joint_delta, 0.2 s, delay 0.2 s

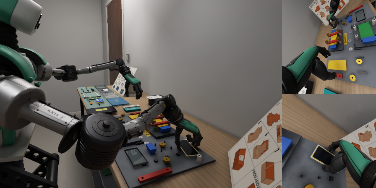R joints 66 35 -62 79 33 -70 55, 656 -200 25, 1 -1 -100, 97 -24 2, 54, tips 15 12 124, 24 81 125, 6 81 125, -10 40 65, -21 39 59. L joints 77 53 -60 82 98 -71 -37, 579 228 148, 1 -1 -100, -50 87 -1, 65, tips 15 -7 124, 24 -87 125, 6 -87 125, -10 -40 66, -21 -39 60. Torso joints 251. Base. Camera 212 -714 400, 40 89 -23, 91 -41 1

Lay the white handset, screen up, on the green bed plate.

R500499500497501501499473t502531494i499483498m499484497r500500496l501500496 L501498500497499499499501t500500501i500500500m500500500r500500499l500500500 B500500500
